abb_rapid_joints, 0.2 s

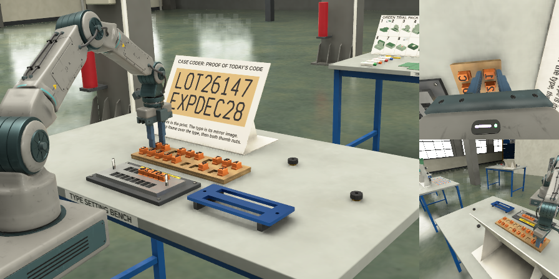R joints -18 55 -13 69 12 57 105, 694 118 35, 0 -1 -100, 98 -20 1, 33. Torso joints 540. Base. Camera -609 -857 535, 82 49 -29, 50 -86 -5
MoveAbsJ [-17.7,55.2,-12.8,68.8,11.9,57.1,105.3], vmax, fine, tool0;
g_MoveTo 32.7;
Set_torso [540.0];
Set_base [0.0,0.0,0.0];

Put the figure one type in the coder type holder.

MoveAbsJ [-17.6,55.2,-12.8,68.8,11.9,57.1,105.1], vmax, fine, tool0;
